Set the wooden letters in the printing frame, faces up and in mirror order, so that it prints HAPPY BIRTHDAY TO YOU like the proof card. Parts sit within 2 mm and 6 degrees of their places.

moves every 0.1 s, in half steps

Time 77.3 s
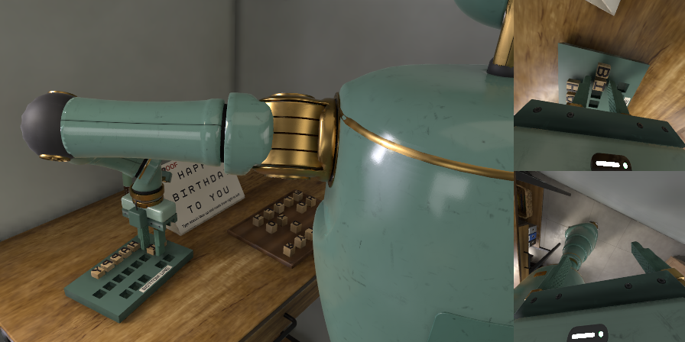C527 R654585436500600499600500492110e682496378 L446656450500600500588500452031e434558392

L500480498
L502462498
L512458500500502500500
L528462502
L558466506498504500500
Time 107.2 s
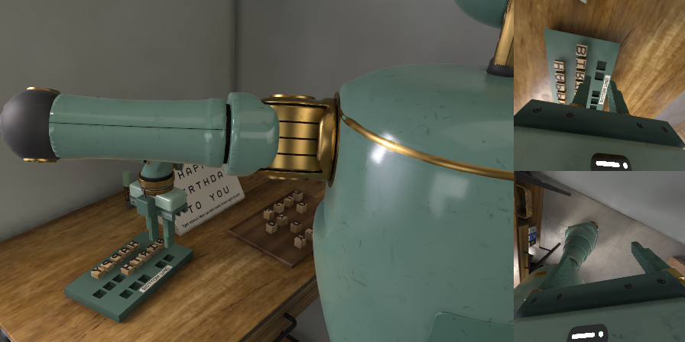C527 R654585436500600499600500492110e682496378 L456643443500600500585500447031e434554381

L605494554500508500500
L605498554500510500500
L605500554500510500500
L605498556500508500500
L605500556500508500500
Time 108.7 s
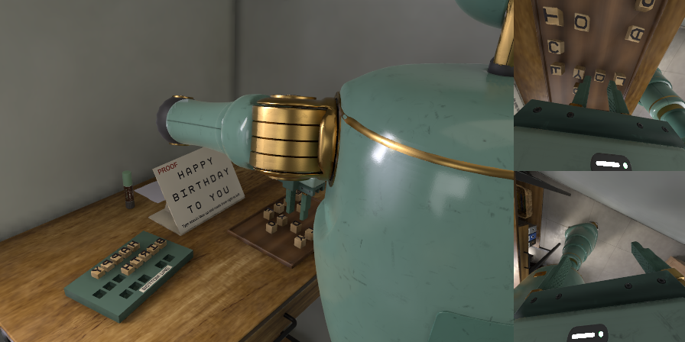C527 R654585436500600499600500492110e682496378 L528649480500600500573500431031e466576446

L500514500
L500508500
hold
hold
hold
hold
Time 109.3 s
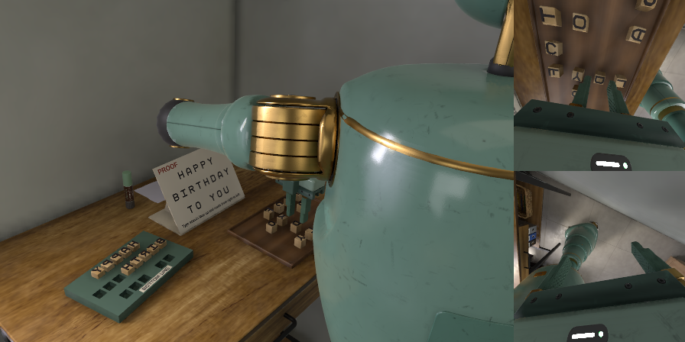C527 R654585436500600499600500492110e682496378 L528651480500600500573500431031e467577446

hold
L500514500
L500526498
L500528498
L498522500
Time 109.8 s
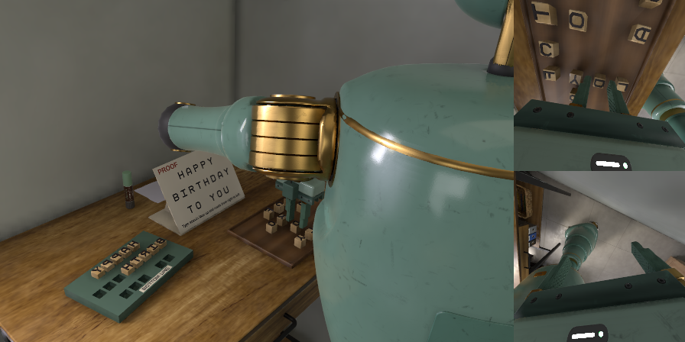C527 R654585436500600499600500492110e682496378 L528655480500600500573500431031e467579446

L498512500
L500502500500500500469
hold
hold
L500500498
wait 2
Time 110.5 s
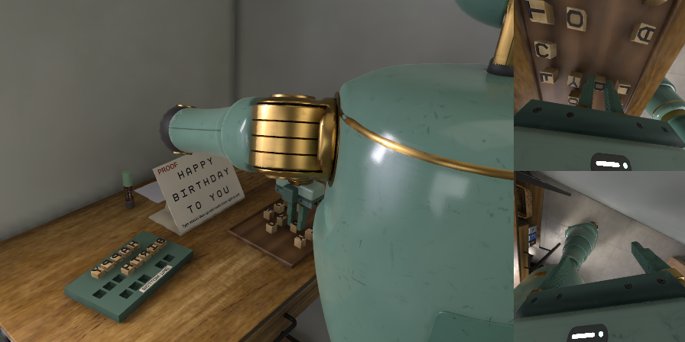C527 R654585436500600499600500492110e682496378 L528657480500600500573500431019e468580446

hold
L500478500
L498456500
L489450494
L473456482498498500500
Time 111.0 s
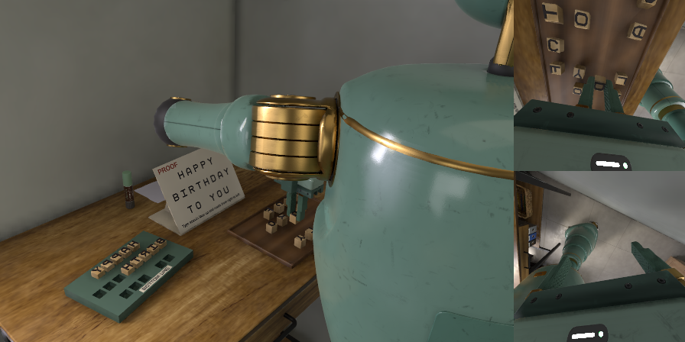C527 R654585436500600499600500492110e682496378 L526649479500600500573500431019e465576445

L444462466500494500500
L416466452500492500500
L397476443498492500500
L390486437498492500500
L390494437498492502500
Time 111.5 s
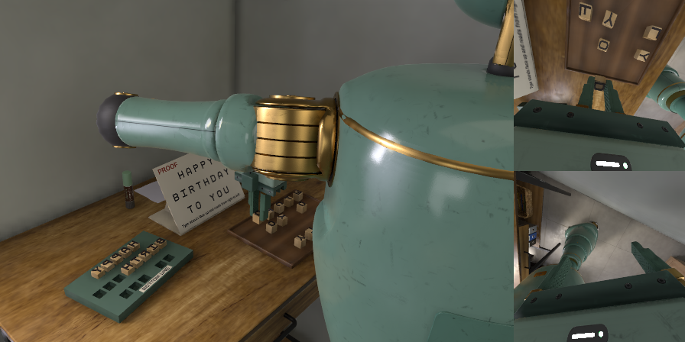C527 R654585436500600499600500492110e682496378 L502642465501600501577500437019e447569427

L390498437498492502500
L390502437500492502500
L390502437500492500500
L390500437500492500500
L390502437498490500500
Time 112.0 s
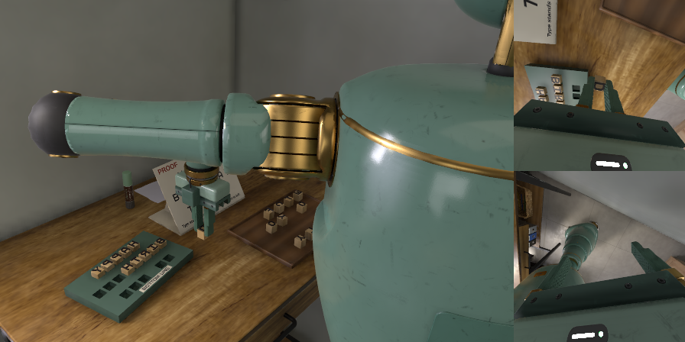C527 R654585436500600499600500492110e683496378 L472642449500600500582500443019e435559396

L390504437498490500500
L392506439500492500500e502468409
L390510439500492502500e506474418
L393512442500492502500e509476435
L407514447500492500500e509482453
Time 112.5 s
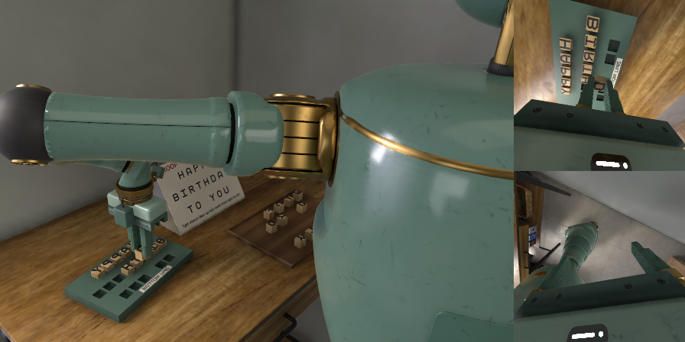C527 R654585436500600500600500492110e682496378 L442644432500600500586500449019e435550373

L425514456500494500500e508490469
L454512474e504498482
L480512490500498502500
L492512498
L498514500
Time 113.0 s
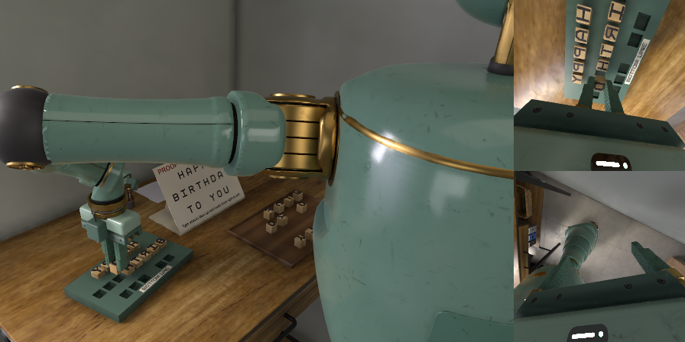C527 R654585436500600499600500492110e683496378 L433648427500600500588500452019e436550369

hold
hold
hold
L502510500
L502520500
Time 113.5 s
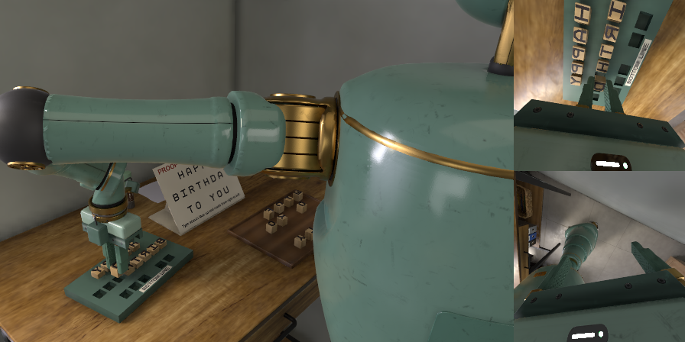C527 R654585436500600499600500492110e682496378 L434650428500600500587500452019e436550370

L502520500
L500514500
L500512500
L500512500
hold
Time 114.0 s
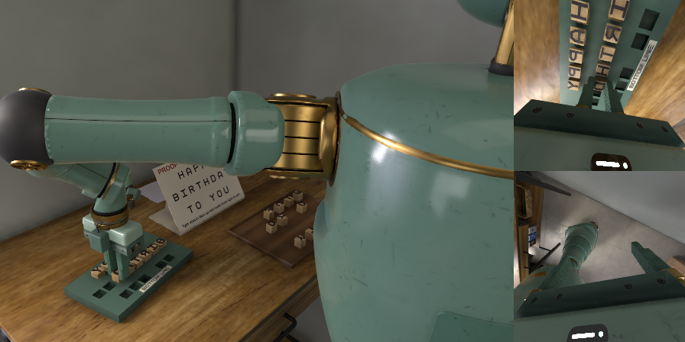C527 R654585435500600500600500492110e682496378 L434654428499600500588501452019e435551373

L500504500
hold
hold
L500504500
L500508500500500500514
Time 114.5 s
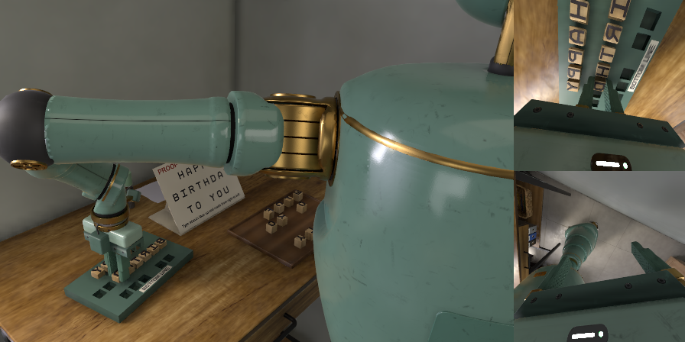C527 R654585436500600499600500492110e682496378 L434655428500600500587500452019e435552373

L500506500500500500512
hold
hold
hold
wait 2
L500482500
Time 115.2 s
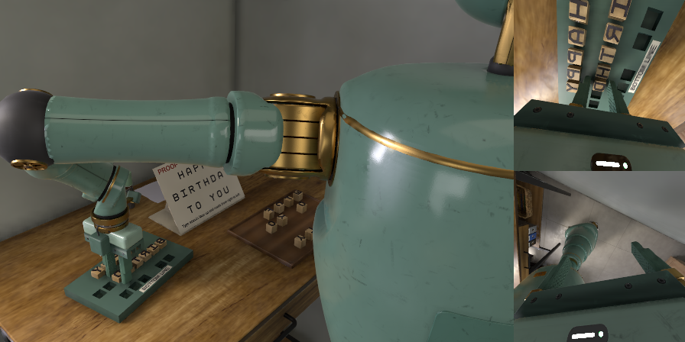C527 R654585436500600499600500492110e682496378 L434655428500600500587500452031e435552374

L502464500
L511456504
L526460511500502500500
L553466529500504500500
L583470545500506500500e494512527
